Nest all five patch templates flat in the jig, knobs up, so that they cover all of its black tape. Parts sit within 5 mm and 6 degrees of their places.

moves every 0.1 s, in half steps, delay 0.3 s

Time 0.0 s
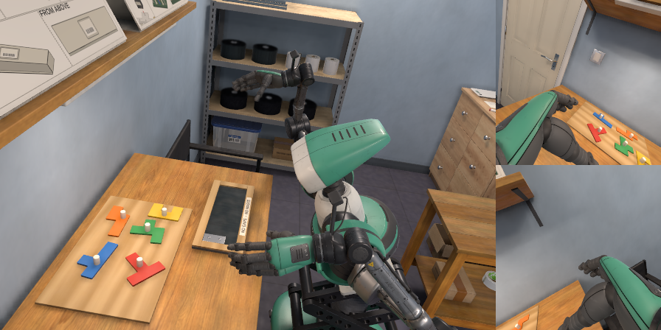C531 R509619578432549444432489573096t515488623i521606624m504606625r487607622l472604602e570672628 L517642411435547560572513568096t515512623i521394624m504394625r487393622l472396602e627682385

hold
R504494500 L502494500e506492502
R506480500500500502500e500484498 L506480500500500502500e516472506
R510462500e506468498 L508462500e526450506
R510448500e514454498 L508450500500500502500e528432504
R508440500e512444498 L506442500e522424500
R502442500500500500500e510444496 L502442500e518424498
R498452500e514452498 L500452500e516432498
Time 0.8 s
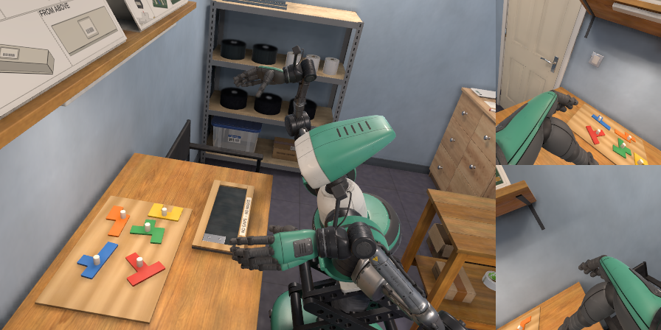C531 R511613578432548444432489573096t515488623i521606624m504606625r487607622l472604602e570669628 L518636411435546560572514568096t515512623i521394624m504394625r487393622l472396602e629677385

R498458500e520456502 L498458500e516438498
R500460500e520456502 L500460500e516440498
R500456500e520454500 L500456500e514438498
R498462500e518458500 L500460500e512442498
R496466500e518462502 L498466500e512446498
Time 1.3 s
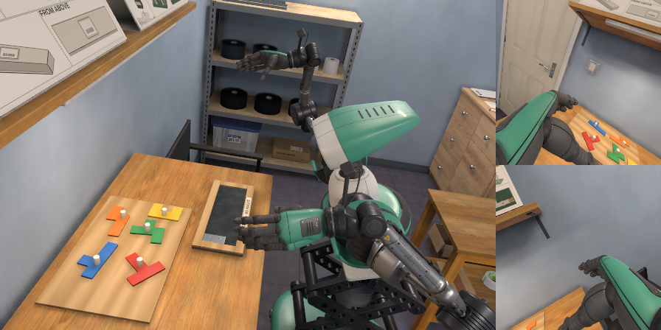C531 R511600578432548444432489573096t515488623i521606624m504606625r487607622l472604602e574655627 L519623411435546560572514568096t515512623i521394624m504394625r487393622l472396602e634659385

R496466500e516462500 L496466500e512446498
R496466500e514460500 L496466500e510444496
R496466500e518460500 L496466500e512440498
R494474500500500498500e526460504 L496474500500500498500e516438500
R494490500 L496490500e512456502
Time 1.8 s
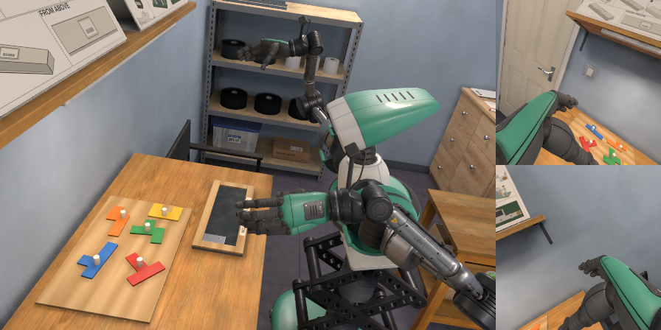C531 R511589578432548444432489573096t515488623i521606624m504606625r487607622l472604602e579642627 L518612411435546560572514568096t515512623i521394624m504394625r487393622l472396602e638641384

R496500500 Le506480502
R496504500e494504498 L496504500
hold
hold
hold
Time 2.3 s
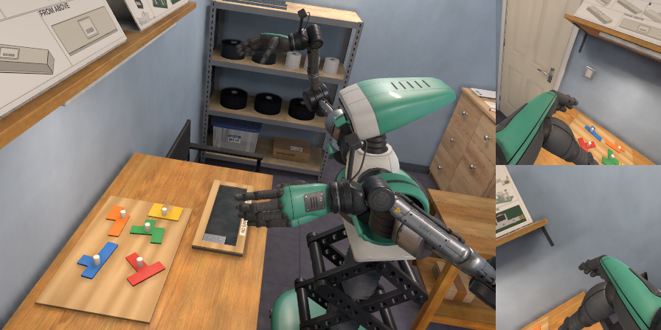C531 R509586578433549444432489573096t515488623i521606624m504606625r487607622l472604602e583637628 L518610411435547560572513568096t515512623i521394624m504394625r487393622l472396602e640632384

B502505496
B508516487
B516530476
B521538470
B519535472
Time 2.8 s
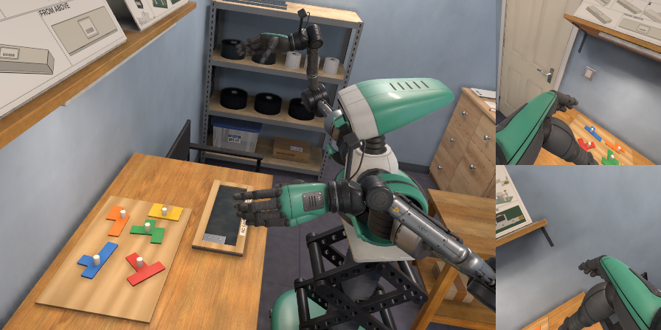C531 R510586579432548445433489574096t515488623i521606624m504606625r487607622l472604602e583637626 L516609412436547561573514567096t515512623i521394624m504394625r487393622l472396602e637632382

B513523481
hold
hold
hold
hold
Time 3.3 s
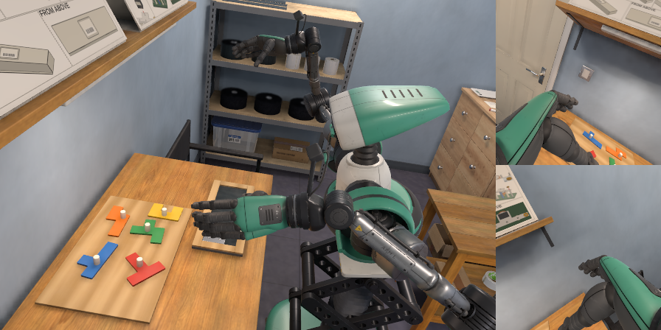C531 R506586569428549451439489579096t515488623i521606624m504606625r487607622l472604602e584637615 L498611403441547566578512561096t515512623i521394624m504394625r487393622l472396602e620632367

hold
hold
hold
hold
hold
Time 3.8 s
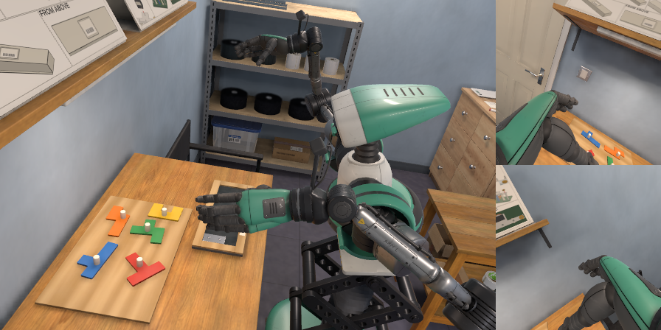C531 R507586572428549451439489579096t515488623i521606624m504606625r487607622l472604602e584637616 L500610405441547566578513561096t515512623i521394624m504394625r487393622l472396602e620632368

hold
hold
Lr500501500
Li501500500m501500500r500518501l500505503
Li502500500r501547490l503533506
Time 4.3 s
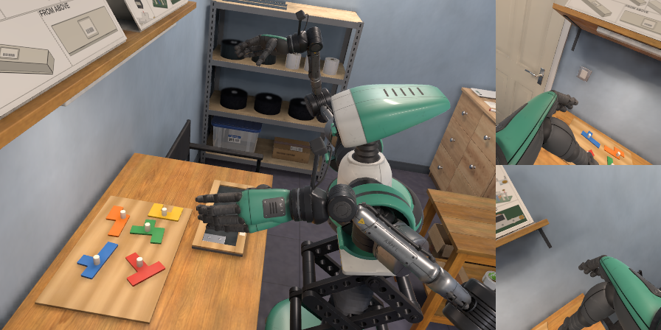C531 R507586572428548451439489579096t515488623i521606624m504606625r487607622l472604602e584637616 L500609406441547566578513561096t515512623i521394624m504394625r487393622l472396602e620632368

Li502500500m502500500r502563461l507560489
Lr502544450l507557460
Lr501518458l502530455
Ll501506471
Lr501500493
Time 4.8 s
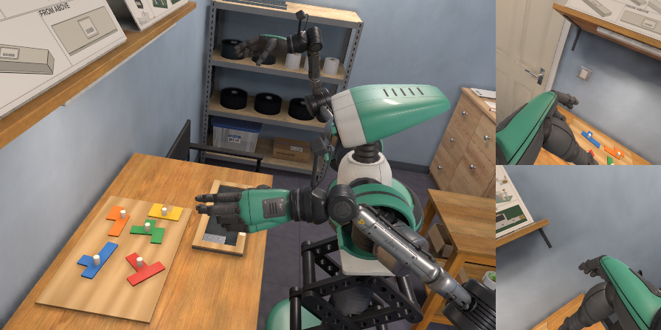C531 R507586572428548451439489579096t515488623i521606624m504606625r487607622l472604602e584637615 L500609405441547566578513561096t515512623i523395624m506394625r489453598l478445601e620632368

Lt500498501i501505501m500502500r501500497l501499495
L497502506498502498500t500493501i501511501m500508500
L493508513496502496500t500489501i500514501m500512500r500500499
L484516526489504493500t500487501i500512500m500512500
L478522540485508487500t500488500i500511500m500512500
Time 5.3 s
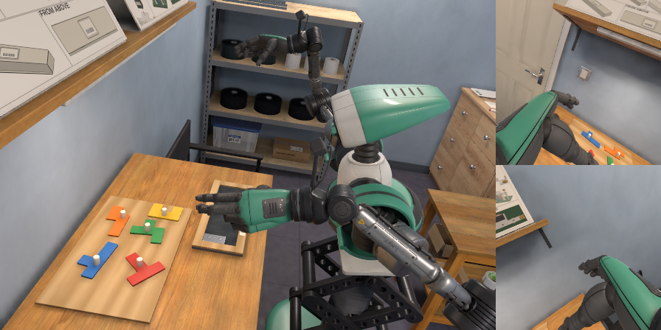C531 R507586572428548451439489579096t515488623i521606624m504606625r487607622l472604602e584637615 L500610406441548566578513561096t515509624i524400625m506397625r490460566l479461560e619632367

L467532557478512482500t500488500i500511500m500512500
L458540568472514481500t500488500i500512500m500512500
L460540568472514483500t500488500i500510500m500512500
L466536560474512484500t500490500i500505500m500505500
L471534553477510486500t500497500i500502500m500505500
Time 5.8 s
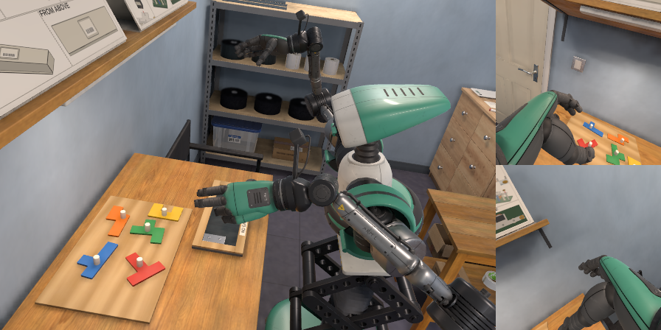C531 R508586572428548451439489579096t515488623i521606624m504606625r487607622l472604602e584637616 L494617417453564561584512552057t515490624i524420626m506417625r490460566l479461560e603629364

L467540553477512486500t500498500i500501500e331594522
L459550570472514483500t500499500i500503500e324582551
L450558589464518481500i500501500e334548574
L447562601456520482500e356520586
L450564603454520482500i500499500
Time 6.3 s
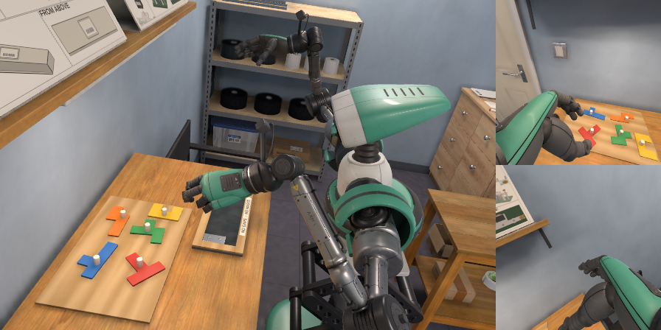C531 R508586572428549451439489579096t515488623i521606624m504606625r487607622l472604602e584637615 L485629432470582549591510540041t515482625i524426626m506425625r490460566l479461560e564646367

L449564601456518484500
L449568599456518486500
L449570599457520488500
L449570599455520490500
L449570599455520492500
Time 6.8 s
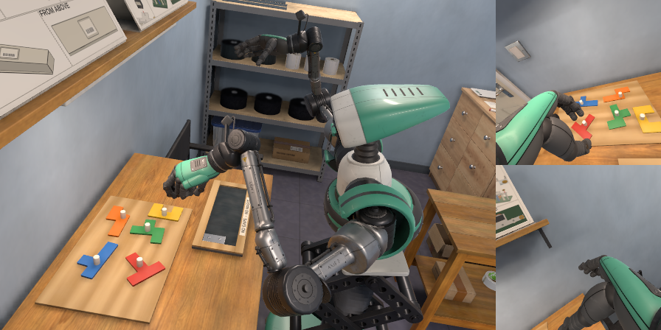C531 R507586572428548451439489579096t515488623i521606624m504606625r487607622l472604602e584637615 L473644454489597520597507523041t515481625i524426626m506425625r490460566l479461560e538649385

L449570599455518492500
L453572595457518494500e467484612
L456572589459518496500
L463570574468514499500
L470568559474512501500
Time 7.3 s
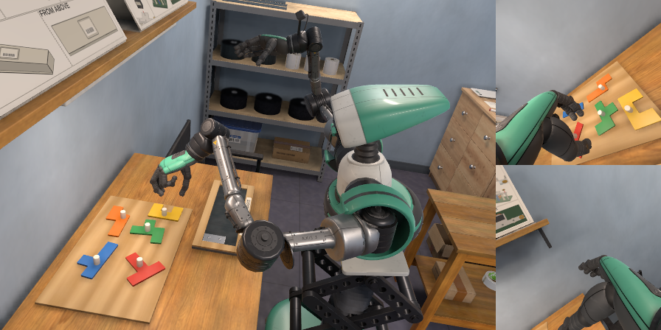C531 R507586572428549451439489579096t515488623i521606624m504606625r487607622l472604602e584637615 L460664480499597477600501503041t515481625i524426626m506425625r490460566l479461560e520646419

L478562540482510502500
L486554525488506501500
L493542511
L496530504500502500500
L498520498
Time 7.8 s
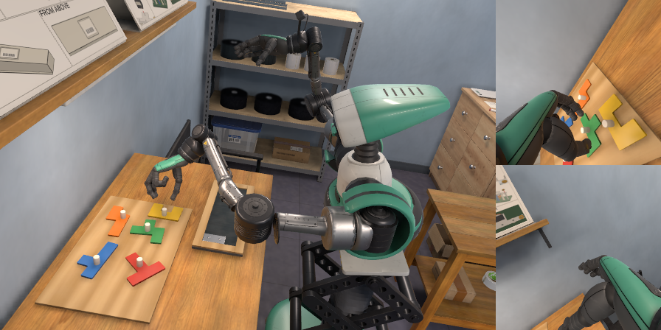C531 R507586573428549451439489579096t515488623i521606624m504606625r487607622l472604602e584637615 L453679493497590456600500493041t515481625i524426626m506425625r490460566l479461560e519647437

L500514498
hold
hold
hold
hold
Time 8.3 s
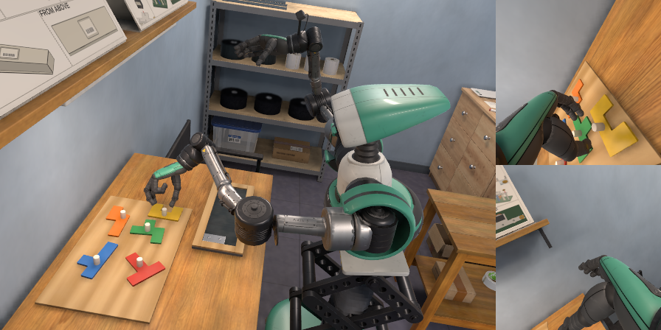C531 R507586572428548451439489579096t515488623i521606624m504606625r487607622l472604602e584637615 L452685493497589455600500492041t515481625i524426626m506425625r490460566l479461560e519650438

hold
hold
L500498500
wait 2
L502506502t500499500i500502500m500501500
L503516506t500495500i500506500m500505500
L503528506
L502534504t500495500i500506500m500505500
L502532500t500495500i500506500m500505500e500508500
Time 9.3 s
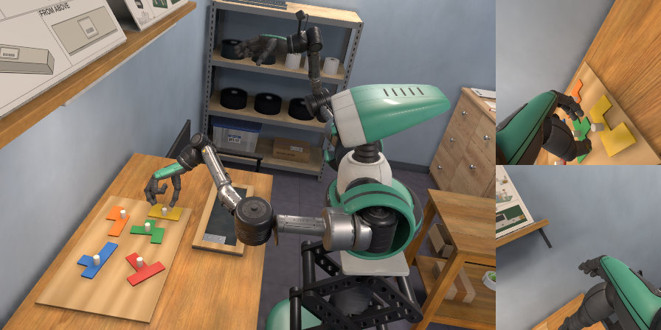C531 R507586572428548451439489579096t515488623i521606624m504606625r487607622l472604602e584637616 L452686494497590456600500492039t515481625i524427626m506426625r490460566l479461560e519650438

L500524500t500495500i500506500m500505500
Lt500495500i500506500m500505500
L502504500t500495500i500506500m500505500
Lt500495500i500506500m500505500
Lt499495500i500506500m500505500
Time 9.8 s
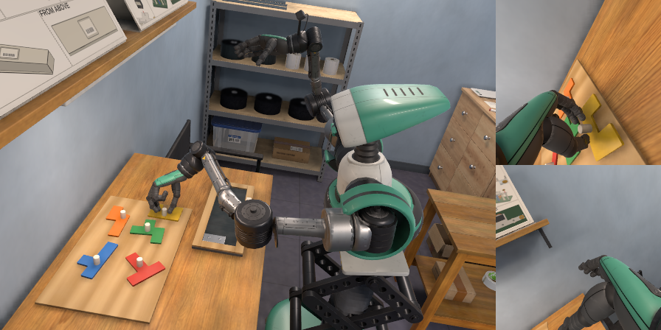C531 R507586572428548451439489579096t515488623i521606624m504606625r487607622l472604602e584637615 L452693495497590456600500492021t515472625i524438626m506435625r490460566l479461560e519653439

Lt499495500i500507500m500505500
Lt500500499i500501499m500505500
Lm500505500
Lm500505500
hold
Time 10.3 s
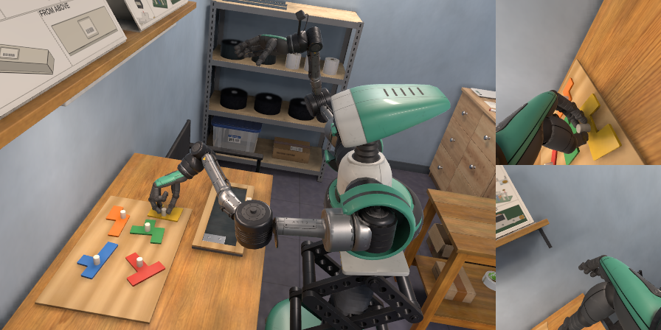C531 R507586572428548451439489579096t515488623i521606624m504606625r487607622l472604602e584637615 L453693495497590456600500492011t514469625i525443627m506442626r490460566l479461560e519653439

Lt500493499i499503500m500501499
Lt500490498i499505499m500502498r500500497l500500497
hold
L500498500t500493498r500500497
L500490500r500500497l501500498
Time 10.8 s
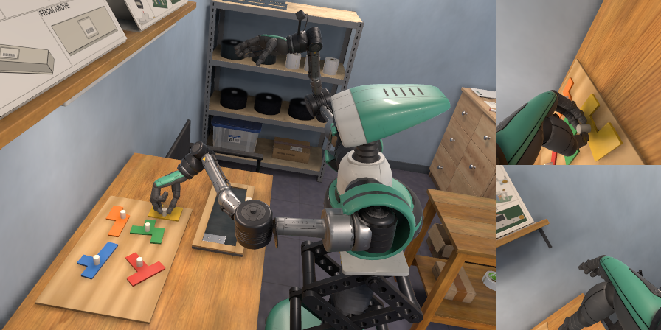C531 R507586572428548451439489579096t515488623i521606624m504606625r487607622l472604602e584637615 L452693494497590456600500492010t515469624i524443626m506445626r490460566l479461559e519653439

L500478500l501499498
L500460500r500500497l500500498
L502448502500504500500
L509442505500512500500r499499498l500499498
L515444509500520500500
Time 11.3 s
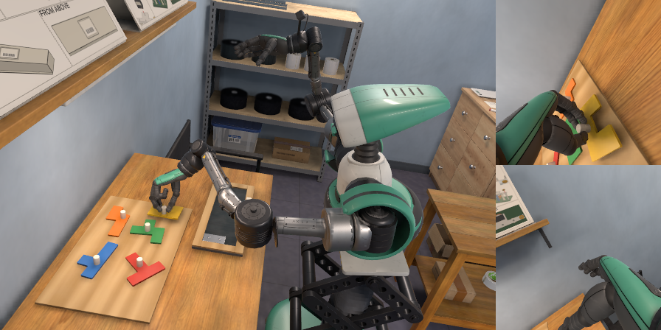C531 R507586572428548451439489579096t515488623i521606624m504606625r487607622l472604602e584637615 L452691494497590456600500492009t515468624i524444626m506445626r490460561l479460555e519652439

L521454514502532500500
L530468519502542500500
L536484523502554500500e501498450
L541494524502560500500
L543498526502564498500i499505498m500504498r500499499
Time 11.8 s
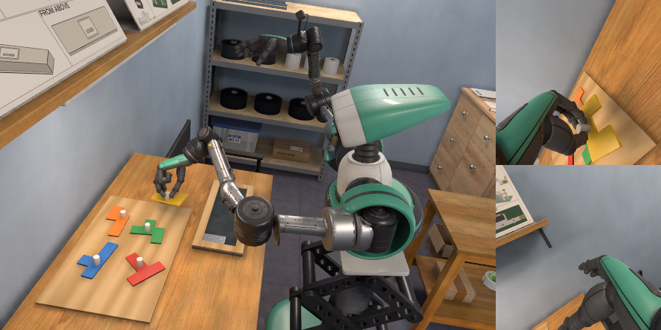C531 R507586572428548451439489579096t515488623i521606624m504606625r487607622l472604602e584637615 L456677498487590458596500470009t515468624i524444626m506445626r490459559l479459553e519648433

L543498526502566498500t501492498l500500499
L543500526502566498500t501491498i499506498r500499498
L541500526502566498500r500499498l500500499
L541500526502566498500l500499499e509508467
L541498526502566498500i498505498r500499499
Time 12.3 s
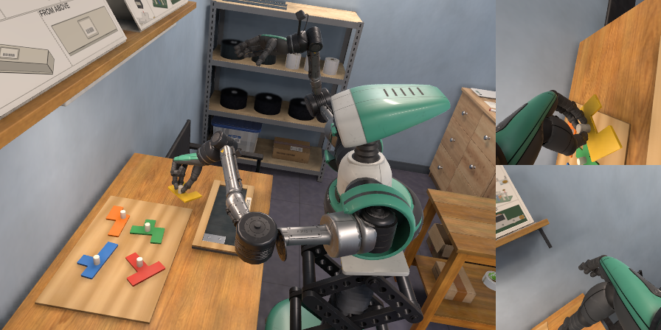C531 R507586572428548451439489579096t515488623i521606624m504606625r487607622l472604602e584637615 L465676504469590470569500428009t515468624i524444625m506445625r490458558l478459553e520649422

L541498524502564498500
L539500524502564496500
L539500526502566496500
L537500527502566496500
L537500527500566498500
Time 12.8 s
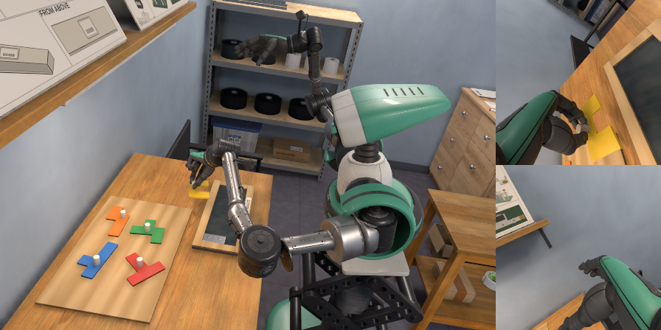C531 R507586572428548451439489579096t515488623i521606624m504606625r487607622l472604602e584637616 L475676512459591492518499402009t514468624i524444625m506445625r490457556l478458551e522652415

L537500527500566498500
L537498527500566498500
L537498527500566498500
L537498527500566500500
L537500527500566500500e491496553
